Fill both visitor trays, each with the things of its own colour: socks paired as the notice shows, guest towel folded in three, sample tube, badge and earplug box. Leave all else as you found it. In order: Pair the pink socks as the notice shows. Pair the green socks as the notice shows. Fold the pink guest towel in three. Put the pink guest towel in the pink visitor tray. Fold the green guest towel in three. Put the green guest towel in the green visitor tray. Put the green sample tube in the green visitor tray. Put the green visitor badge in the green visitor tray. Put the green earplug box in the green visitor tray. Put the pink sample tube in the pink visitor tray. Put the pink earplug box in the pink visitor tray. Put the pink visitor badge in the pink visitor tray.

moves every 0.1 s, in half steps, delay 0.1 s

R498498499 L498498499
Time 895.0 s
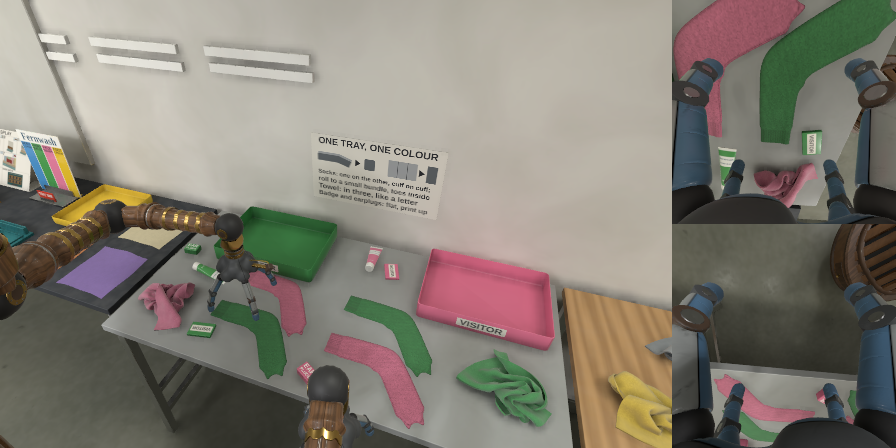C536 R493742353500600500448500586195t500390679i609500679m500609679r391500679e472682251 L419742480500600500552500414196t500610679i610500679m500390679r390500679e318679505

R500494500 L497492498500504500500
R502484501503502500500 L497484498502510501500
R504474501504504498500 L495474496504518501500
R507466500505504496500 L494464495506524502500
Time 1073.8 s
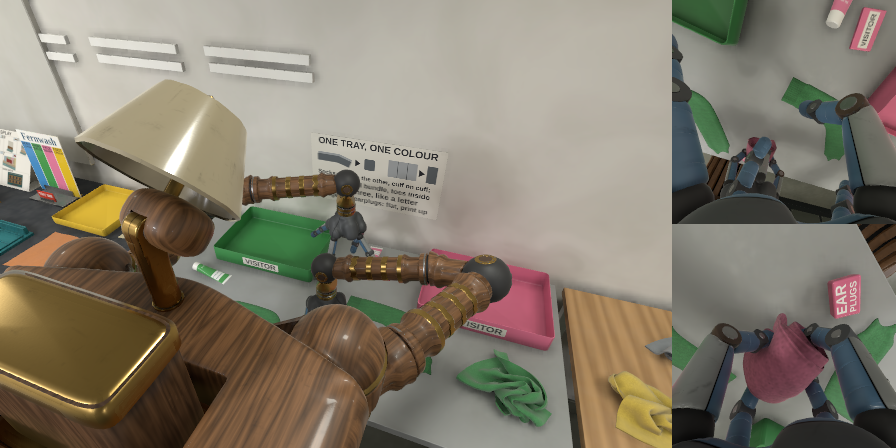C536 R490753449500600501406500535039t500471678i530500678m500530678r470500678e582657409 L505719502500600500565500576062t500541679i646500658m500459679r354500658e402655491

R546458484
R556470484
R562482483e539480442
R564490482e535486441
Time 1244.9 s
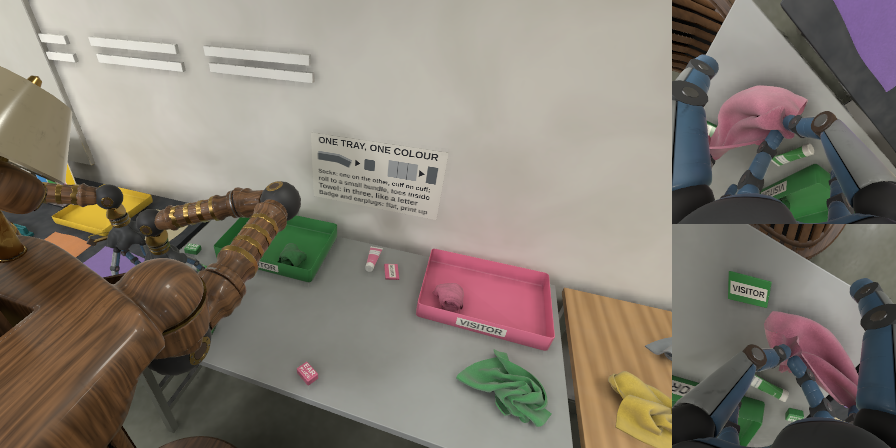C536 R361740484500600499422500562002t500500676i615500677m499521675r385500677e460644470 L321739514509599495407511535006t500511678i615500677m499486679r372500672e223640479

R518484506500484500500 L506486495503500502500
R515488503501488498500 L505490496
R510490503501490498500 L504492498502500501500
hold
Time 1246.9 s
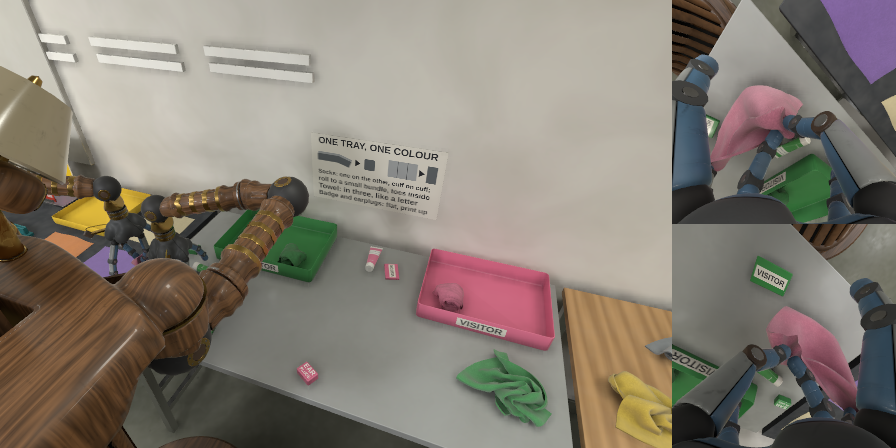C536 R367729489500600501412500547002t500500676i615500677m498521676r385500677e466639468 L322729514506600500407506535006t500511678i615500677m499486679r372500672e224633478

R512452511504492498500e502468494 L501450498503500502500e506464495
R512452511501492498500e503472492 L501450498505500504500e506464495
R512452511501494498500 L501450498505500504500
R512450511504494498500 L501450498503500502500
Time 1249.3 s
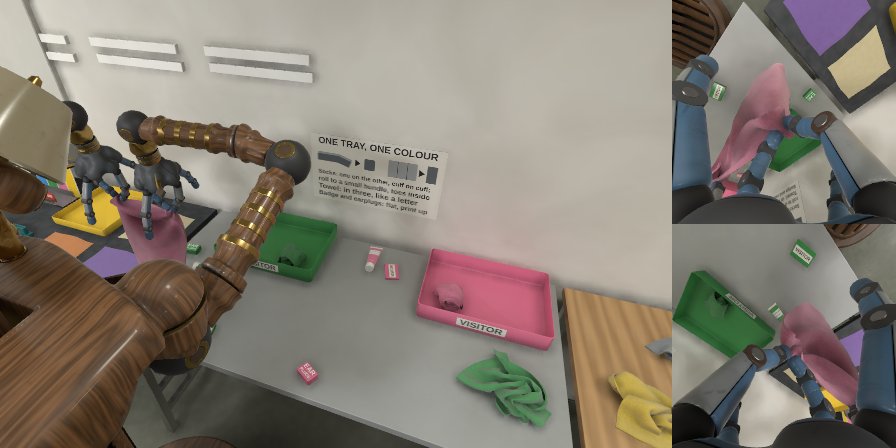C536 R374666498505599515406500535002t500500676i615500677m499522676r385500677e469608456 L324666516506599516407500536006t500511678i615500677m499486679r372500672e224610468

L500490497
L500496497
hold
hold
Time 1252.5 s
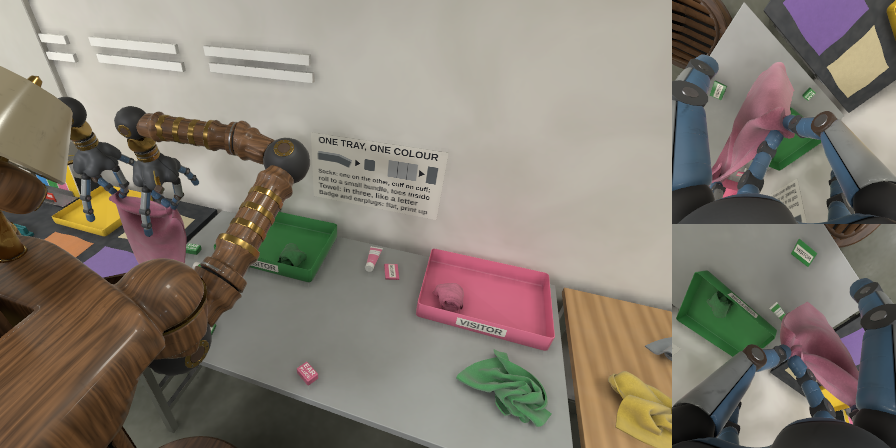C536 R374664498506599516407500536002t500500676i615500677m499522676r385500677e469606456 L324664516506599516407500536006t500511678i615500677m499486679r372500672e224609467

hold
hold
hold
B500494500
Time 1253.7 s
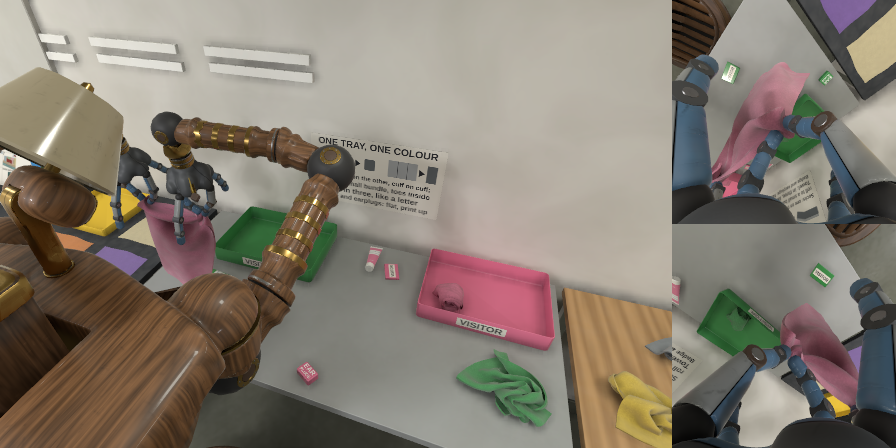C536 R403664487506599516407500536002t500500676i615500677m499522676r385500677e495606446 L353664506506598516407500536006t500511678i615500677m499486679r372500672e250609458

B500434499
B500433498
B500434498
B501436499
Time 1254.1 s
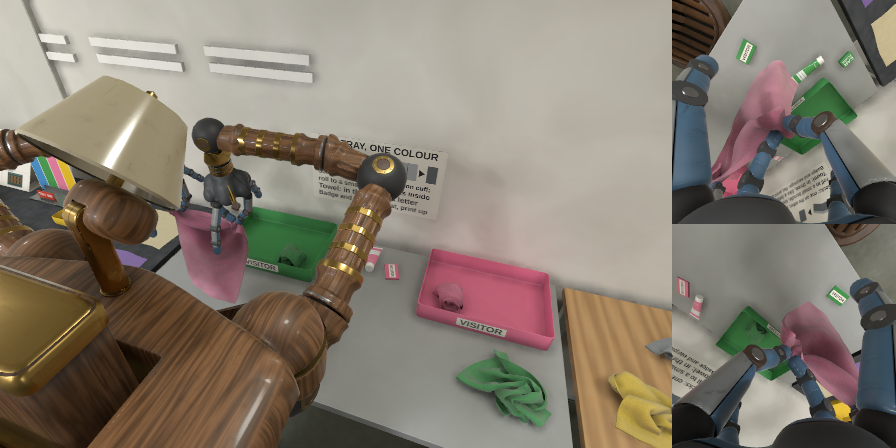C536 R431664477506599516407500536002t500500676i615500677m499522676r385500677e523606435 L381664495506598516407500536006t500511678i615500677m499486679r372500672e277609448

B501439499
B500444499
B500450500
L497500498 B500457500
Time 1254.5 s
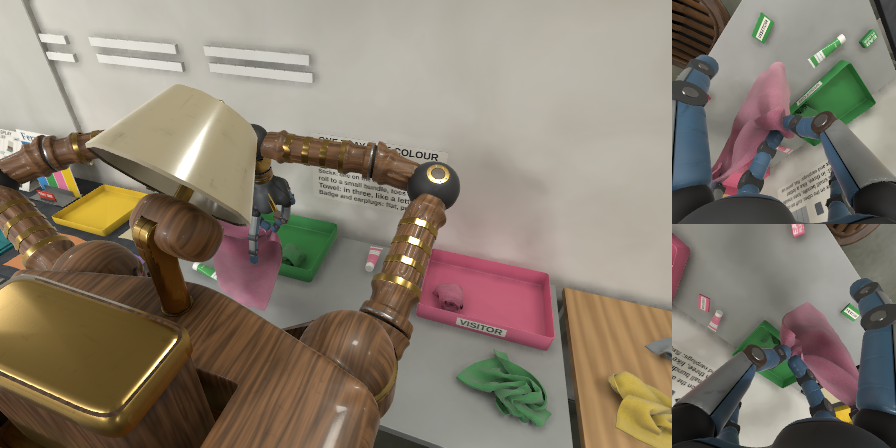C536 R457664467506599516407499536002t500500676i615500677m499522676r385500677e548606426 L407664486506598516407500536006t500511678i615500677m499486679r372500672e303610439

B500465499
B500474499
B500484500
B500493500
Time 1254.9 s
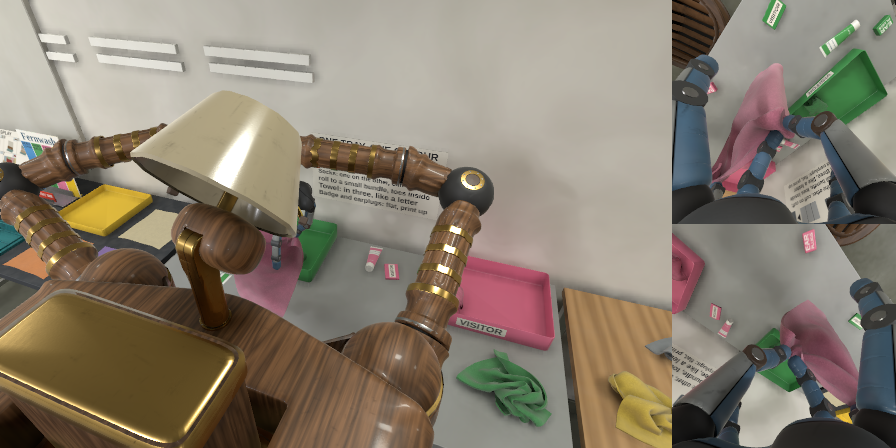C536 R470664462506599516407499536002t500500676i615500677m499522676r385500677e563606420 L420663481506598516407500537006t500511678i615500677m499486679r372500672e318610434

hold
hold
hold
hold
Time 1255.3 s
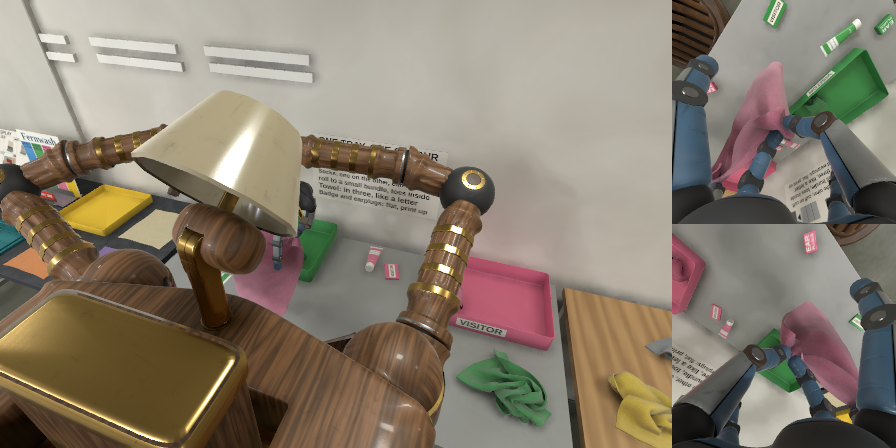C536 R470664462506599516407500536002t500500676i615500677m499522676r385500677e565606419 L420664481506598516407500537006t500511678i615500677m499486679r372500672e320610433

hold
R504498495
hold
R500500497
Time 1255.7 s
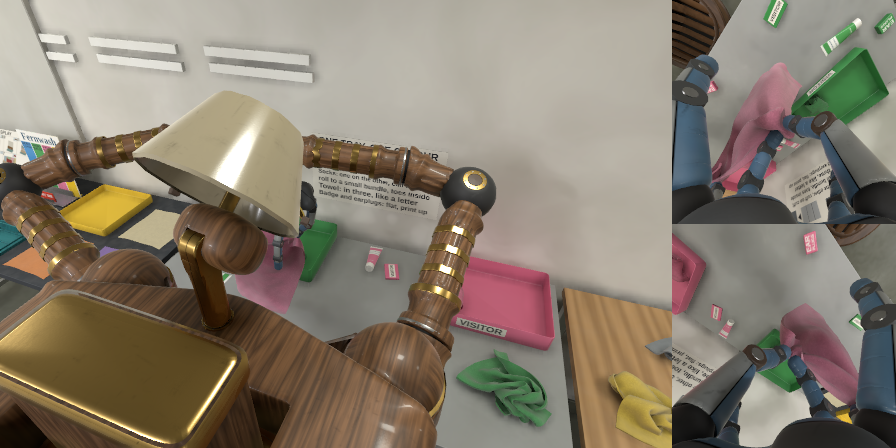C536 R471664462506599516407500537002t500500676i615500677m499522676r385500677e565606419 L421664481506598516407500537006t500511678i615500677m499486679r372500672e320609433

hold
hold
hold
hold
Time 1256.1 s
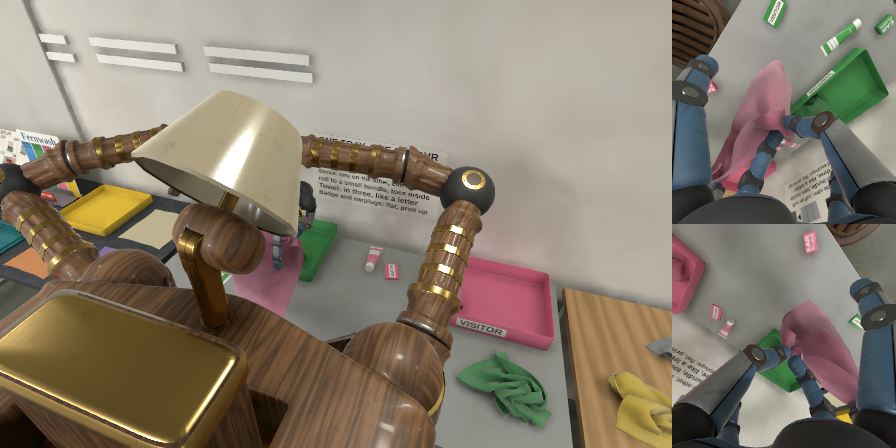C536 R470664462506599516407500536002t500500676i615500677m499522676r385500677e565606419 L420664481506598516407500537006t500511678i615500677m499486679r372500672e320610433

hold
hold
hold
hold
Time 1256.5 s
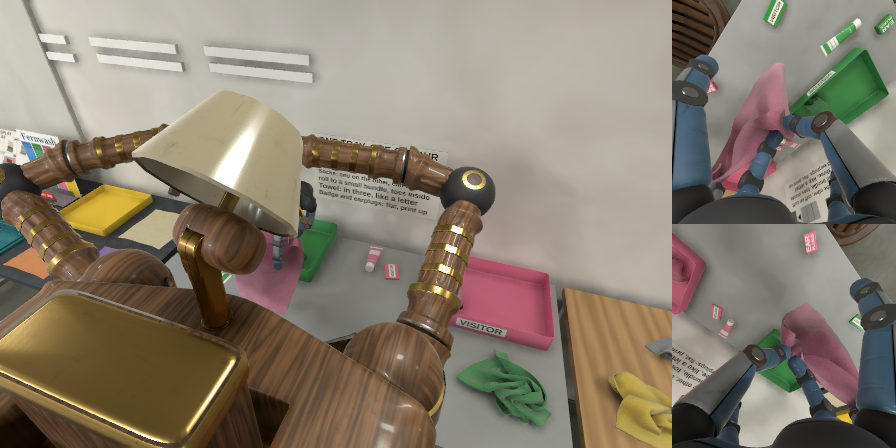C536 R470664462506599516407500536002t500500676i615500677m499522676r385500677e565606419 L420664481506598516407500537006t500511678i615500677m499486679r372500672e320610433

hold
hold
hold
hold
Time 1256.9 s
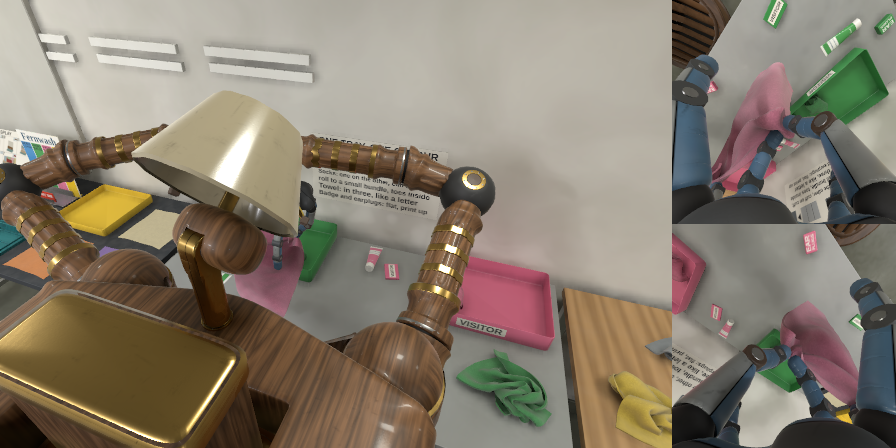C536 R470664462506599516407500536002t500500676i615500677m499522676r385500677e565606419 L420664481506598516407500537006t500511678i615500677m499486679r372500672e320610433

hold
hold
hold
hold
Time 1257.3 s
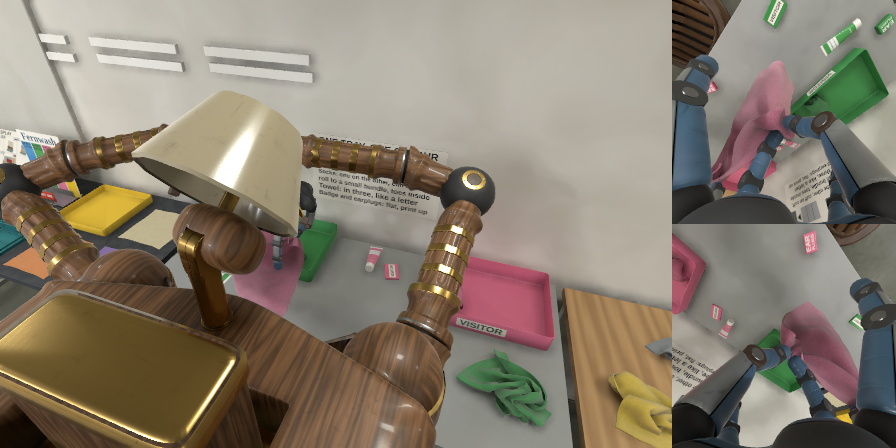C536 R470664462506599516407500536002t500500676i615500677m499522676r385500677e565606419 L420664481506598516407500537006t500511678i615500677m499486679r372500672e320610433

hold
hold
hold
hold
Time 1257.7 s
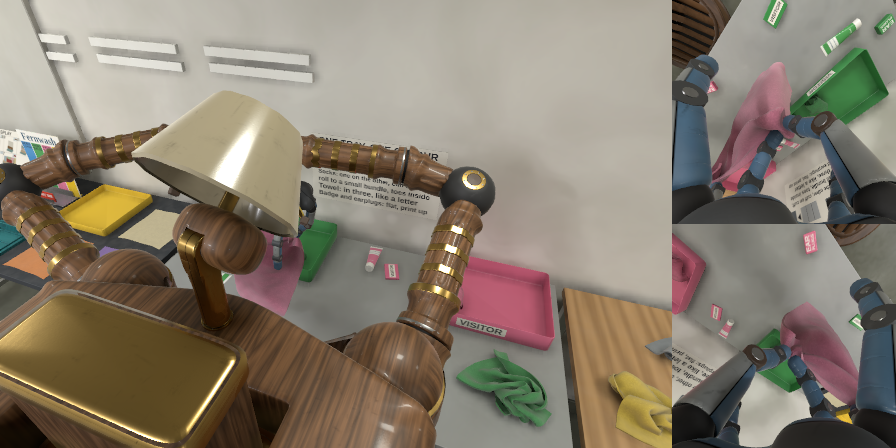C536 R470664462506599516407500536002t500500676i615500677m499522676r385500677e565606419 L420664481506598516407500537006t500511678i615500677m499486679r372500672e320610433

hold
hold
hold
hold
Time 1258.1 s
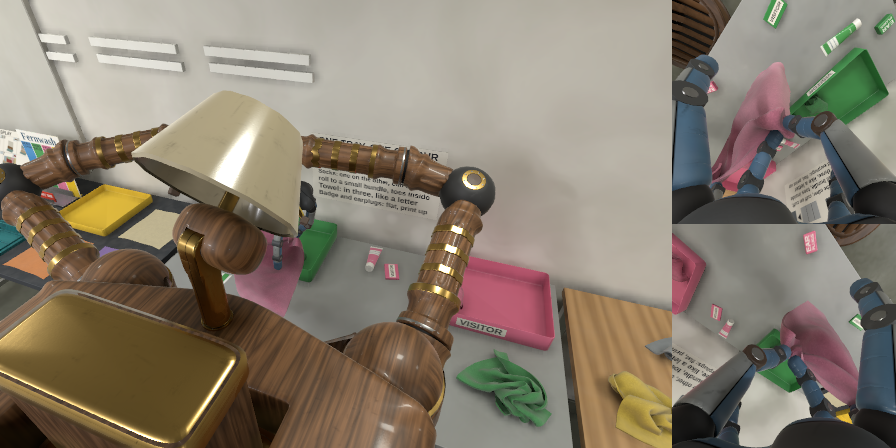C536 R470664462506599516407500536002t500500676i615500677m499522676r385500677e565606419 L420664481506598516407500537006t500511678i615500677m499486679r372500672e320610433

hold
hold
hold
hold
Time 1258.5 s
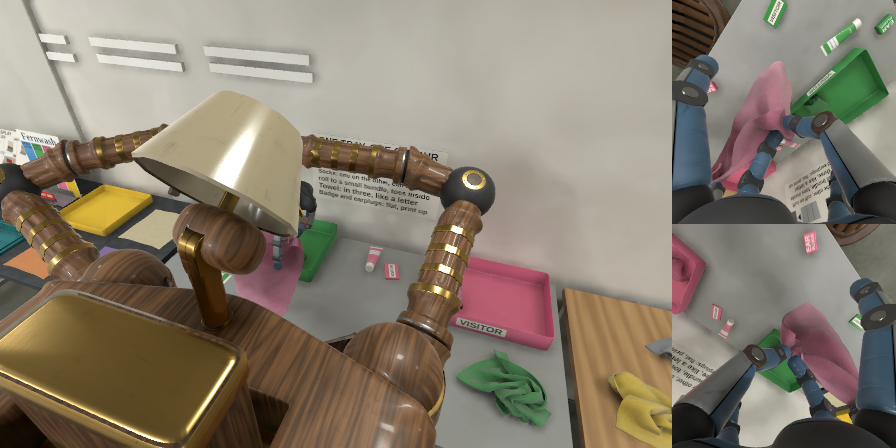C536 R470664462506599516407500536002t500500676i615500677m499522676r385500677e565606419 L420664481506598516407500537006t500511678i615500677m499486679r372500672e320610433

hold
hold
hold
R511500498 L511500498e507510517
R523500499 L522500501500498500500e515518533
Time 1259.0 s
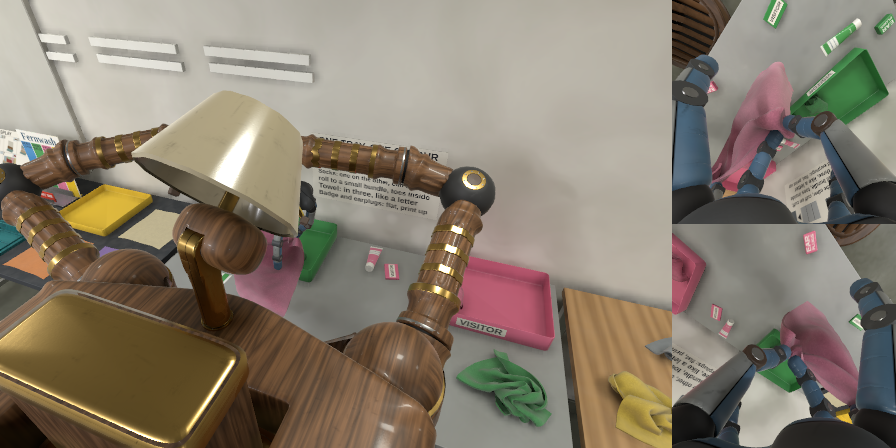C536 R470664462506599516407500536002t500500676i615500677m499522676r385500677e565606419 L420664481506598516407500537006t500511678i615500677m499486679r372500672e320610433

R535500503 L535500506500496500500e525522548
R543502506 L543502509500496500500e532514548
R550502506501500498500 L550504509501496498500
R553500506503500500500 L551502507503494500500
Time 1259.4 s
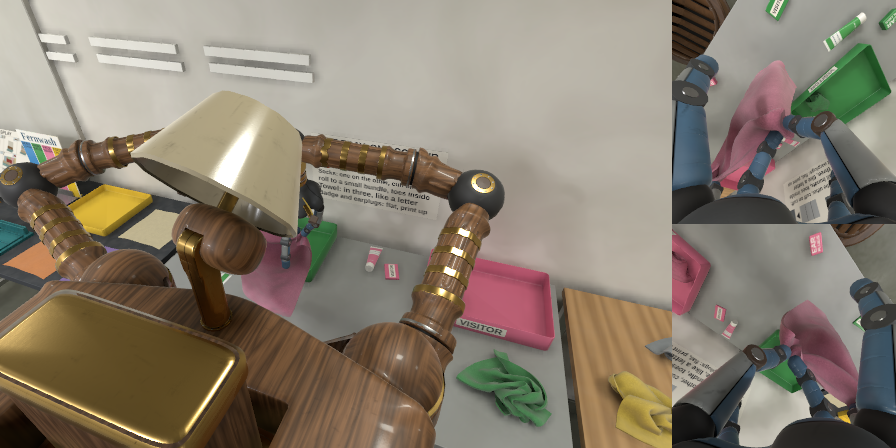C536 R477664463506599516407500536002t500500676i615500677m499522676r385500677e570607417 L427664483507598516406501534006t500511678i615500677m499486679r372500672e325613441

R551498505 L553500506503494500500
R551498505e533506482 L554502507501496498500e545506547
R550500506501500498500e531504481 L552504510501496498500e546526556
R551500507e531508481 L552504510501494498500e548518550
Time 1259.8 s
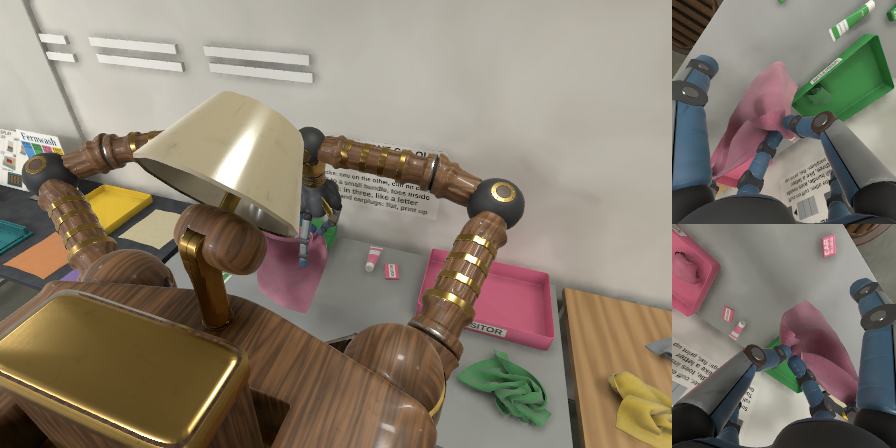C536 R488664465506598517407499536002t500500676i615500677m499522676r385500677e578609412 L439665485507598517405501531006t500511678i615500677m500486679r372500672e334611450

R551500507e531512481 L553502509503494500500
R551498505501500498500e530510479 L553500506503494500500
R551498505e530510479 L553500506
R551498505e528512481 L553502509501496498500
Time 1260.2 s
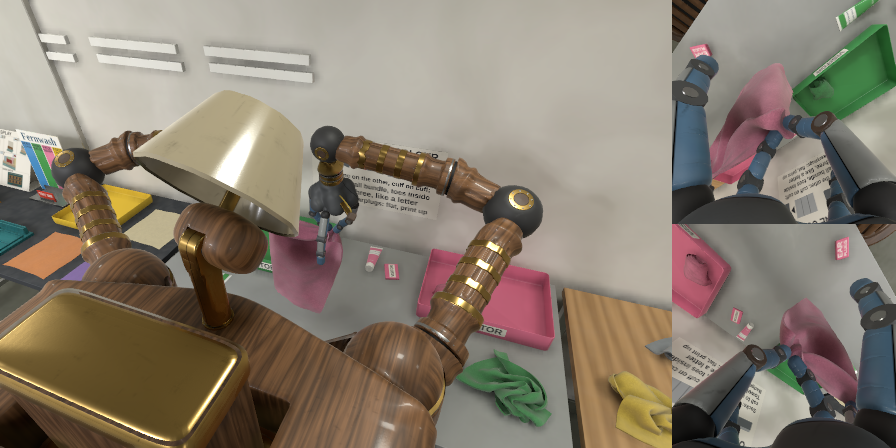C536 R499664468506598518407499536002t500500676i615500677m499522676r385500677e586611407 L450666488507598518404502526006t500511678i615500677m500486679r372500672e344612458

R551500507501500498500e528512481 L553502509501494498500
R551500507e528512478 L552502510501494498500
R549498508e525512479 L552502510501494498500e552520537
R549498511503500500500e523512482 L551502512501494498500e553538543
